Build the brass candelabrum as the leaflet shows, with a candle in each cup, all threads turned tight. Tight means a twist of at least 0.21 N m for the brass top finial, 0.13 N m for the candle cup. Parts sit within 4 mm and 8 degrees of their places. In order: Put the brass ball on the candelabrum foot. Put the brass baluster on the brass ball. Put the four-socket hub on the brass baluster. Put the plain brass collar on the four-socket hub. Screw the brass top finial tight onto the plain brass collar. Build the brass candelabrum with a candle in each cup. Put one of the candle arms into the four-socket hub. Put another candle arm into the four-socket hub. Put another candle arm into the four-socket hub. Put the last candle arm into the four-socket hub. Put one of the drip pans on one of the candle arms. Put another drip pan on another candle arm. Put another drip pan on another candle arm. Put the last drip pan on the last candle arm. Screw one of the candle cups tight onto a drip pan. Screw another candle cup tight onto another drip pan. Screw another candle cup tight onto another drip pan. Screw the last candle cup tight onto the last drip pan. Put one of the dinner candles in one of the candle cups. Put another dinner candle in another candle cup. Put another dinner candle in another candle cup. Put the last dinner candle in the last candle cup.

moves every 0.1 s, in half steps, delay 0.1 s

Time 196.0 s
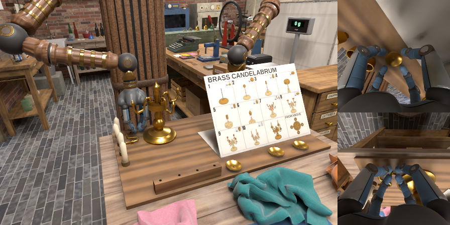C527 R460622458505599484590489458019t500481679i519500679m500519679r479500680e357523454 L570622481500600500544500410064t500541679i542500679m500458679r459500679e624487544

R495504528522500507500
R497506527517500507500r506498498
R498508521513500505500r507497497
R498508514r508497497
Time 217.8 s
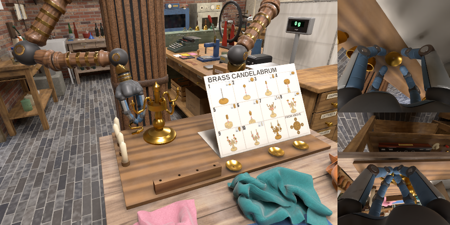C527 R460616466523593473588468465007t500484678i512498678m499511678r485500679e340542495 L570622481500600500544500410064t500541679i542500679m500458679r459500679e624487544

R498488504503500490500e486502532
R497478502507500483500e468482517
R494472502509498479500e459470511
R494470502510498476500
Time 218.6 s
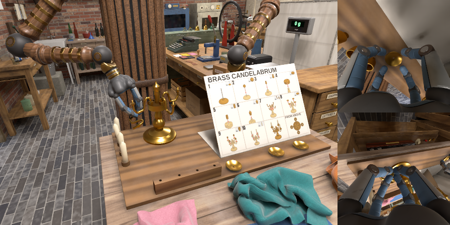C527 R460607468547587484578451462007t500484678i512498678m499511677r484500679e328535505 L570622481500600500544500410064t500541679i542500679m500458679r459500679e624487543

R493468505512498472500
R493468507512496472500e459448494
R493466507512496472500e462444488
R493466507512498472500
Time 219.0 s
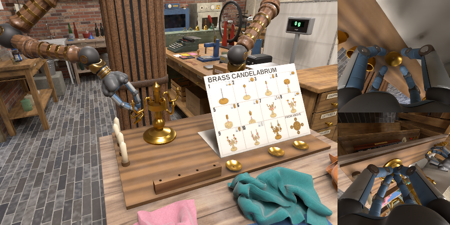C527 R459600469564577492568439458007t500484678i512498678m499511677r484500679e318525506 L570622481500600500544500410064t500541679i542500679m500458679r459500679e624487543

R492466510513498469500
R492470510512498472500
R493476507509498479500
R496480508507498483500
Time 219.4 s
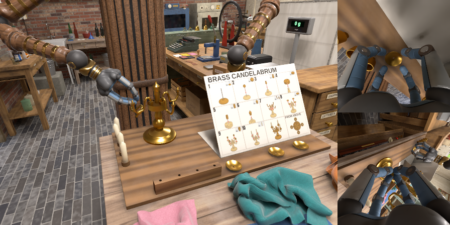C527 R458592471578563500555431453007t500484678i512498678m499511677r484500679e311511500 L570622481500600500544500410064t500541679i542500679m500458679r459500679e624487543

R499482513506496484500e506432415
R499484508505498487500i471506479m509472480r527489482e515428406
R493492500506500491500e503474473
R496488501505500489500
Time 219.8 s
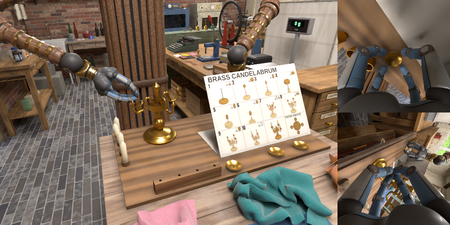C527 R458589472584554503548428450007t500484678i512498678m499511677r484500679e311496484 L570622481500600500544500410064t500541679i542500679m500458679r459500679e624487543

R501480509506498484500e483574612
R500476510506498481500e492576613
R501474509508498477500e503574605
R506472505512498475500e513568591
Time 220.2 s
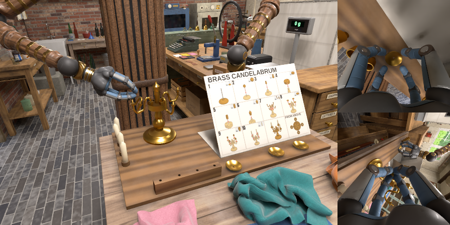C527 R457585473590544507540426447007t500484678i512498678m499511677r484500679e308506502 L570621481500600500544500410064t500541679i542500679m500458679r459500679e624487544

R511472505510498473500e519556565
R510472503510498473500e519544541
R512474504512498475500t499522485m510473480r526489482e519538523
R516474501512498475500e521536509
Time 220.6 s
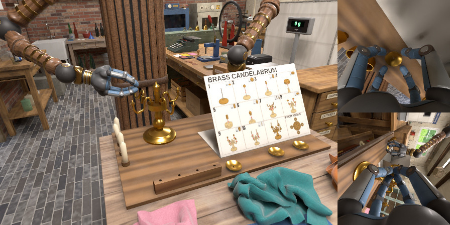C527 R460578473596525511526424440007t500484678i512498678m499511677r484500679e311518517 L570622481500600500544500410064t500541679i542500679m500458679r459500679e624487543

R518476502510498476500e524534503
R520478501510498476500e528538505
R522480500509498479500
R520482498508498480500
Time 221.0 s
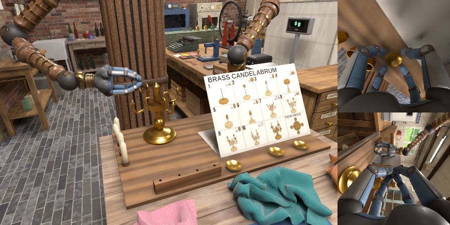C527 R464572473599506513513426434007t500484678i512498678m499511677r484500679e316525519 L570622481500600500544500410064t500541679i542500679m500458679r459500679e624487543

R512486499505500487500
R503494500
R500498503
hold
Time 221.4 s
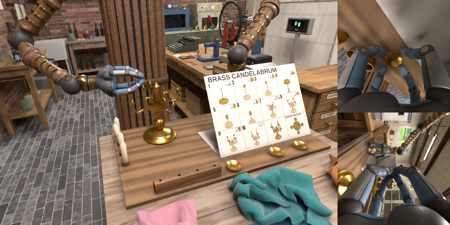C527 R466570473599498514508427432007t500484678i512498678m499511677r484500679e320531521 L570622481500600500544500410064t500541679i542500679m500458679r459500679e624487543

hold
Lt500496500i494500500m500505500r505500500
hold
Rt499522485m511473480r526488482 Lt500496500i494500500m500505500
Lt500496500i494500500m500505500r505500500
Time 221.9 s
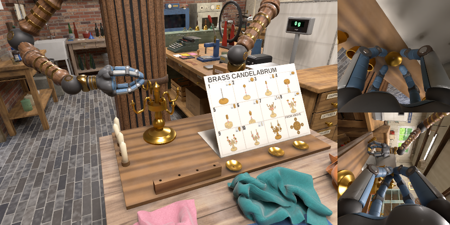C527 R466570473599498514508427432007t500484678i512498678m499511677r484500679e320531521 L570622481500600500544500410057t500538679i537500679m500462679r463500679e624487543

Lt500496500i494500500m500505500r505500500
Lt500496500i494500500m500505500
Lt500496500i494500499m500505500r505500500
Lt500496500i499500499m500505500r500501500
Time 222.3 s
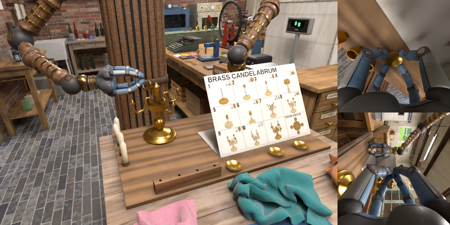C527 R466570473599498514508427432007t500484678i512498678m499511677r484500679e320531521 L570622481500600500544500410047t500533679i532500680m500467679r466500679e624487543

Lt500496500m500505500
Lt500501500i498500499m500501500r502500499
Lt500497498i492500497m500506497r509500497
Lt500496497i490500496m500507496r511500496
Rt499522486m512474481r525487483 Lt500495498i492500497r509500497
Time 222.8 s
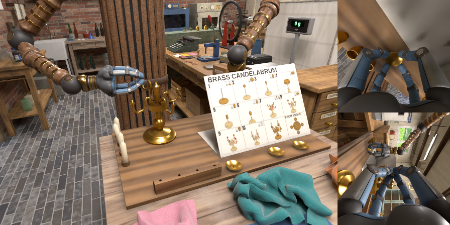C527 R466570473599498514508427432007t500484678i512498678m499511677r484500679e320531521 L570621481500600500544500410042t500532679i530500679m500470679r467500679e624487543

Li494500498m500505498
Lt500498499i493500497m500505498r506500497
Lt500498500i491500497m500506498r508500497
Lt500497499i490500496m500507497r509500496
R502500499t499522485 L498488501i489500496m500508497r510500496
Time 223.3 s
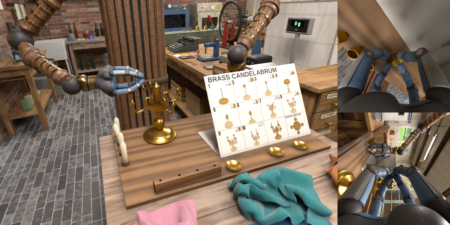C527 R466570473599498514508427432007t500484678i512498678m499511677r484499679e320531521 L570621481500600500544500410034t500527677i527500678m500474677r471500678e624487543

R507504493 L494462499t500496498i488500494m500509495r511500495
R509506489 L482444495500486500500t500495498i487500494m500510495r512500495
R508506490 L467444491500460500500
R505506494 L453452489500438500500r513499494
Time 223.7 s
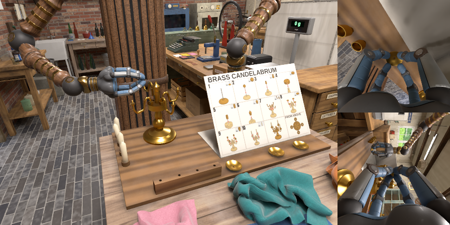C527 R468571470599498514508427432007t500484678i512498678m499511677r484499679e322533520 L568613480500600500552500414033t500527677i527500678m500475677r471501678e625484544

R502502499 L444458486500428500500
L437462483500426500500
L436464482500426500500
L437466480500426500500
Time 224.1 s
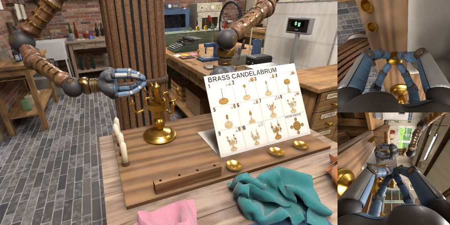C527 R469572470599498514508427432007t500484678i512498678m499511677r484499679e322533519 L555604476500600500588500453033t500527677i527500678m500475677r471501678e623491545

L439466482500424500500
L437464483500424500500
L436464482500426500500
L437464480500426500500
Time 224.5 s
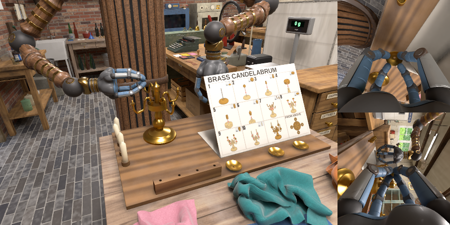C527 R469572470599498514508427432007t500484678i512498678m499511677r484499679e322533519 L542596472500600500600500509033t500527677i527500678m500475677r471501678e617504542

L439466482500426500500
L440466484500426500500
Rt499523485i472506480m513474481 L440466484500428500500e453550464
L448470485499438498500
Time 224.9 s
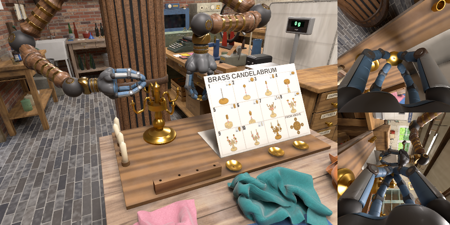C527 R468572470599498514508427432007t500484678i512498678m499511677r484499679e322533519 L528588467500600500579500562033t500527677i527500678m500475677r471501678e608517537

L464480491499456498500
L481488497500474500500
L493494500
hold
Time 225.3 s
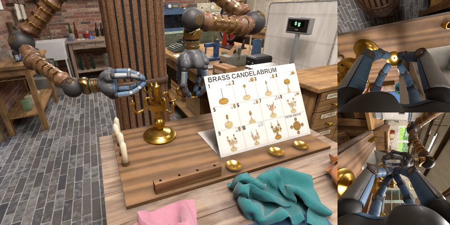C527 R468572470599498514508427432007t500484678i512498678m499511677r484500679e322533519 L521584465500600500557499582033t500527677i527500678m500475677r471501678e601524531

hold
hold
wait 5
R502498503 L502500503
hold
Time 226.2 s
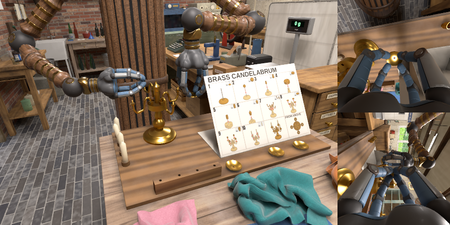C527 R468572470599498514508427432007t500484678i512498678m499511677r484500679e322533519 L521584465500600500558500582033t500527677i527500678m500475677r471501678e601524531

R502498503
hold
hold
R500506503
R500512503502500499500
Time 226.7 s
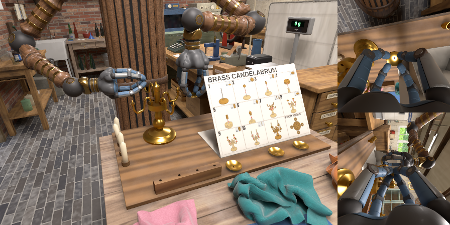C527 R469572470599498514508427432007t500484678i512498678m499511677r484500679e322534519 L522585465500600500558500582033t500527677i527500678m500475677r471501678e601524531

R501514502
R500512500
R498506501500498500500
R500500503
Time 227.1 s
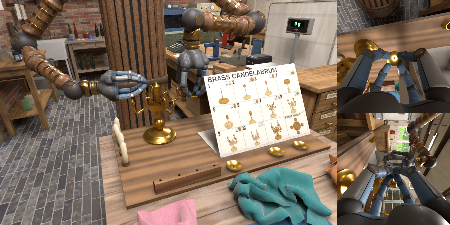C527 R469575470599497514508428431007t500484678i512498678m499511677r484500679e324535520 L522585465500600500558500582033t500527677i527500678m500475677r471501678e601524531

hold
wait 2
R500500503
R500502503
R501504502
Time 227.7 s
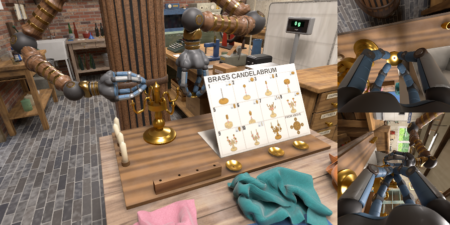C527 R468575470599497515508428431007t500484678i512498678m499511677r484500679e324535519 L522585465500600500558500582033t500527677i527500678m500475677r471501678e601524531

R501506502
R500508503
R500508503e504502495
Rt499523485i473506481m513474481e503500493
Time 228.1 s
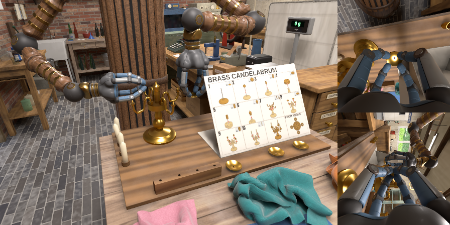C527 R468577469599497514508428431007t500484678i512498678m500511677r484500679e325536519 L522585465500600500558500582033t500527677i527500678m500475677r471501678e601524531

hold
Rt499523485i472505480
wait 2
R500506503
R500514503
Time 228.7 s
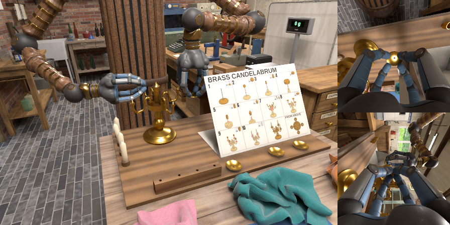C527 R468577469599497514508428431007t500484678i512498678m500511677r484500679e325536519 L522585465500600500558500582033t500527677i527500678m500475677r471501678e601524532

R501516502
R501514502
R501508504
Rt499523485i473506481
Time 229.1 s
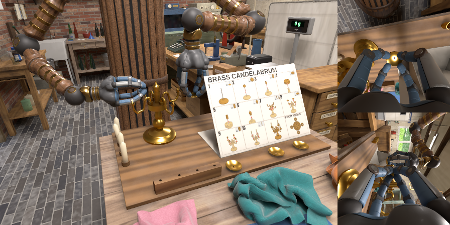C527 R468581469599497515508428431007t500484678i512498678m500511677r485500679e326538519 L522585465500600500558500582033t500527677i527500678m500475677r471501678e601524532

R501500502
hold
hold
Rt499518489i479504487m505480487r520495488 L502466503498498501500e511480488
Rt500506497i492502496m504493496r507496497 L501432502498496501500e528438463
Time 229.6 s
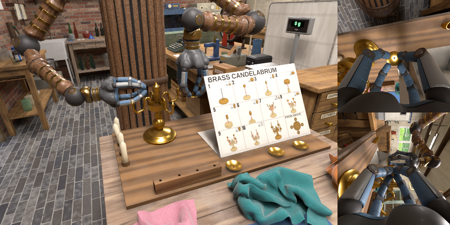C527 R468581470599497514508428431007t500484678i512498678m500511677r485500679e327538520 L521585465500600500558500582033t500527677i527500678m500475677r471501678e601524532

Rt500499500i501500500m500501500r499500500 L495412493500496500500e534402440
Rt500499500i501500500 L487404482500494500500e518406431
R498500501t500499499i502500499m501502499r498499499 L474414462500494500500e499410418
Rt500499499i502501499m501502499r498499499 L460434443501492502500e477430411
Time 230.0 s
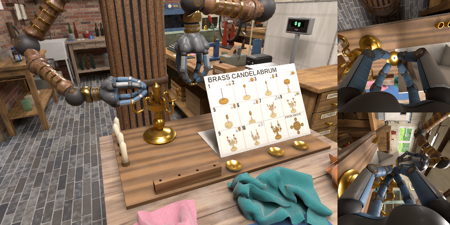C527 R469581470599497515508428431011t500482679i514497679m499513678r483500680e327538520 L520567463500600499555500584033t500527677i527500678m500475677r471501678e606507521

Rt500495499i507501499m501508500r493499499 L448460426501494502500e456460413
R494498502t500487500i516502500m501517501r487499500 L441482419500494500500
R467498499t500485500i516503500r488500500 L433496422500494500500
R437500493t500492501i510502501m500511502r493500501e475474510 L426502432498494501500
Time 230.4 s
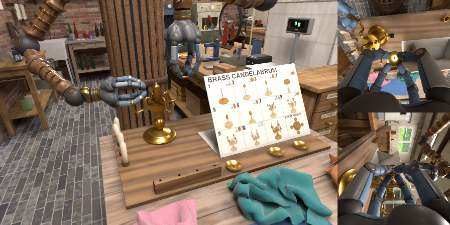C527 R468581469599497514508428431023t500476678i520498678m500519677r477500678e326538520 L510558448500600501551499586033t500527677i527500678m500475677r471501678e598497502

R414496485499500506500t500500501m500504501e462458505 L417506444
R404490474498500514500m500501501 L410508455496496501500
R409480461494498533500e438418485 L404512467497494500500e419504444
R417468448492498555500e432396469 L402512478497494500500e418504450
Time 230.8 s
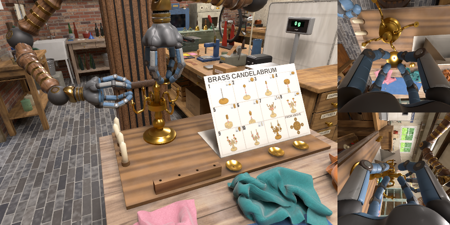C527 R450581465599503514512428432041t500469679i530500679m500530679r470500679e318528522 L492559434500600501547499588033t500527677i527500678m500475677r471501678e581497486

R424462441490500563500e436384457 L404512484497494502500e420506456
R426460440490500563500e448382446 L412514489497496502500e423506463
R429460440490500563500e462386439 L434510493498496501500e440504474
R429460440490500563500e476398438 L459506497
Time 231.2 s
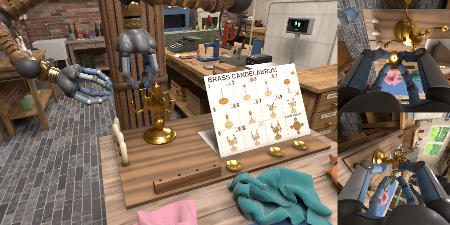C527 R432575453588546514543436436040t500470679i530500679m500530679r470500679e304504514 L470562430500600501544499590033t500527677i527500678m500475677r471501678e563498476

R433462442489500561500e488412438 L483502500
R433464442489502561500e498396421
R431466443490502563500 L503498505
R430466442492500565500 L502498503498500501500
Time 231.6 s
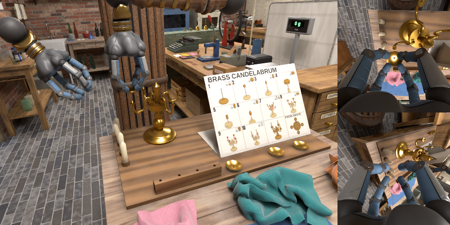C527 R415568439557581508568458440040t500470679i530500679m500530679r470500679e300480500 L464563429500600500542500591033t500527677i527500678m500475677r471501678e558498474

R431468441492500562500
R434470444492500559500e552390400
R449476458493500546500
R466484475496500532500
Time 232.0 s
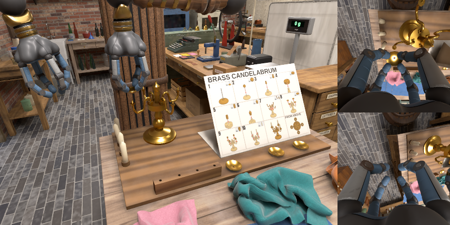C527 R398562425515599502581489442040t500470679i530500679m500530679r470500679e307453478 L464563429500600500542500591033t500527677i527500678m500475677r471501678e558498474

R481492491498500518500
hold
R499500506 L501498504
hold
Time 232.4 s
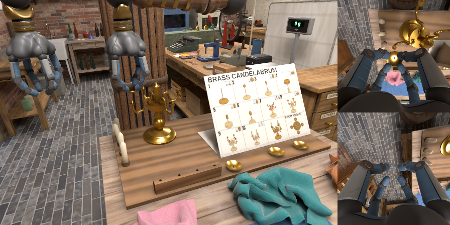C527 R393560421500600500582500442040t500470679i530500679m500530679r470500679e312446472 L464563429500600500542500591033t500527677i527500678m500475677r471501678e558498474

hold
hold
hold
hold
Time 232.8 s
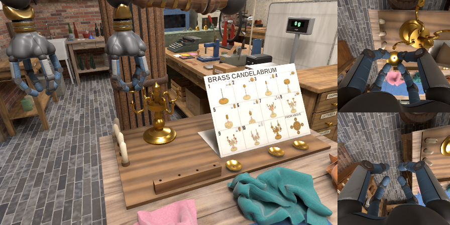C527 R392560421500600500582500442040t500470679i530500679m500530679r470500679e312446472 L464563429500600500542500591033t500527677i527500678m500475677r471501678e558498474

L502498503
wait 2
L498518514
L492540523
L493540522
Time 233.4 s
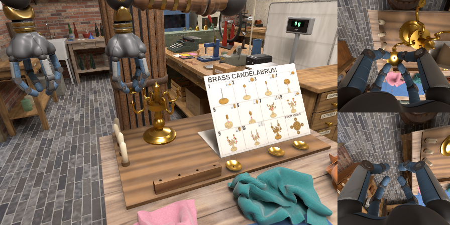C527 R392560421500600500582500442040t500470679i530500679m500530679r470500679e312446472 L464566430500600500542500591033t500527677i527500678m500475677r471501678e558499475

L499528513
L502516506
L502510503
L502508503
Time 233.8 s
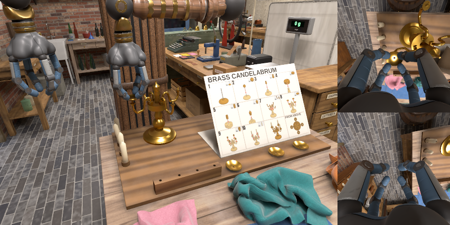C527 R392560421500600500582500442040t500470679i530500679m500530679r470500679e312446472 L463572432500600500542500591033t500527677i527500678m500475677r471501678e558503477

L502506503
hold
L502500503
hold
hold
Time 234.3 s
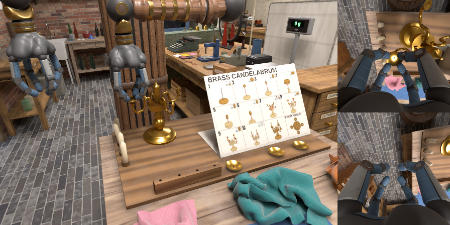C527 R392560421500600500582500442040t500470679i530500679m500530679r470500679e312446472 L463573432500600500542500591033t500527677i527500678m500475677r471500678e558504477

L502506503
L502514503
L502510503
hold
hold
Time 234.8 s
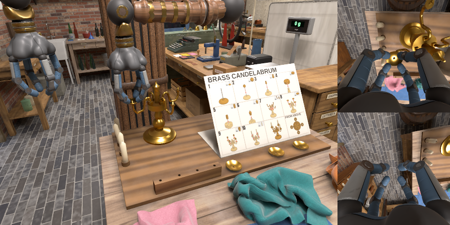C527 R392560421500600500582500442040t500470679i530500679m500530679r470500679e312446472 L463575432500600500542500591033t500527677i527500678m500475677r471500678e558505477

Lt500495497r512500494
Lt500500498i494500496m500504497r506500496
Lt500508500i505500499m500492500r496500499
Lt500514502i514500501m500485502r488500501
Lt500513503i515500502m500483503r487499502
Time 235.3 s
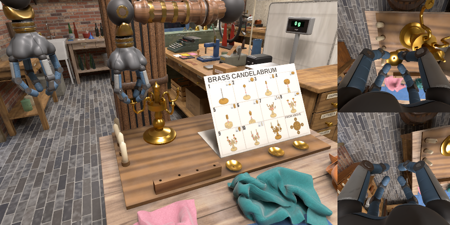C527 R392560421500600500582500442040t500470679i530500679m500530679r470500679e312446472 L463575432500600500542500591039t500531676i529500677m500473676r470500677e558505477

hold
Li505500501m500495501
Lt500501500i501500500
hold
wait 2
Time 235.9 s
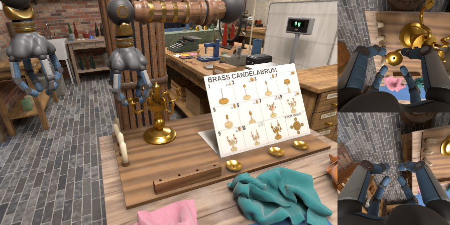C527 R392560421500600500582500442040t500470679i530500679m500530679r470500679e312446472 L463575432500600500542500591064t500542679i542500679m500458679r458500679e558505477

hold
L502492503
L506464501e499476488
L515440497
L546452482500498500500
L579480467
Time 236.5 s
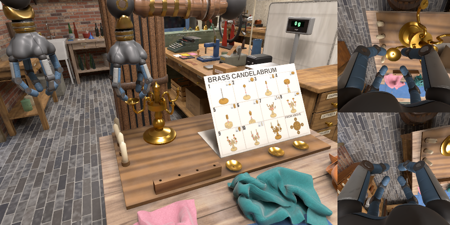C527 R392560421500600500582500442040t500470679i530500679m500530679r470500679e312446472 L465568431500600500542500591064t500542679i542500679m500458679r458500679e559501476

L597500457500498500500e551490520
L599510457500498500500e548488520
L598512458
L595512458500498500500
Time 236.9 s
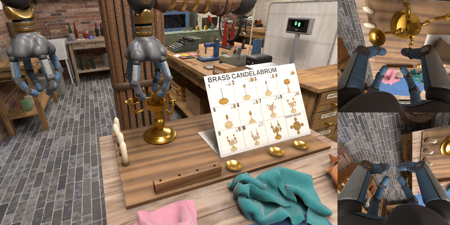C527 R393560421500600500582500442040t500470679i530500679m500530679r470500679e312446472 L484567422500600500541500591064t500542679i542500679m500458679r458500679e571499481

L595514458
L595518458499498498500
L593524459e525494514
L592532460499498498500e519498513
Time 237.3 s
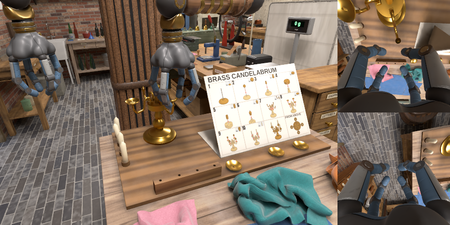C527 R392560421500600500582500442040t500470679i530500679m500530679r470500679e312446472 L504571412500600500540500592064t500542679i542500679m500458679r458500679e579499486

L592538460499496498500e514504512
L588546462e507508510
L582552464498498501500e500512507
L577558468e495514503
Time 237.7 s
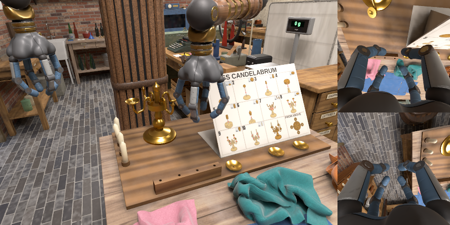C527 R393560421500600500582500442040t500470679i530500679m500530679r470500679e312446472 L524580403500600501538499592064t500542679i542500679m500458679r458500679e583499489

L576566469497498500500
L571570469
L567570470499498498500
L562566474499498498500
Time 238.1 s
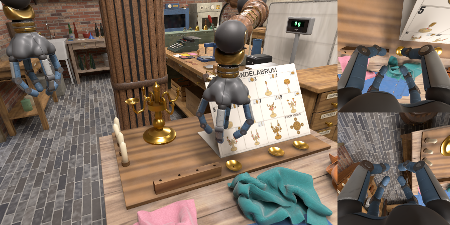C527 R393560421500600500582500442040t500470679i530500679m500530679r470500679e312446472 L541594395499600501537500593064t500542679i542500679m500458679r458500679e581503490

L546550482
L529530489
L512514496497498500500
hold
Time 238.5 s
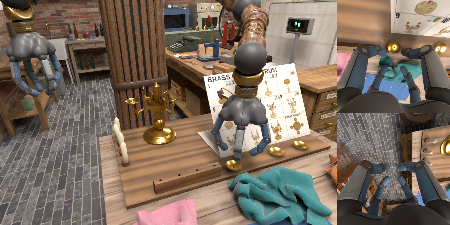C527 R393560421500600500582500442040t500470679i530500679m500530679r470500679e312446472 L552606390500600501536499593064t500542679i542500679m500458679r458500679e576507488

hold
hold
hold
L496522515
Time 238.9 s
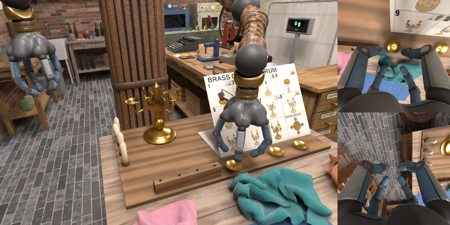C527 R392560421500600500582500442040t500470679i530500679m500530679r470500679e312446472 L552606390500600500536500593064t500542679i542500679m500458679r458500679e576507488

L491546526e489520505
L493556525e484522501
L496550515
L497542510
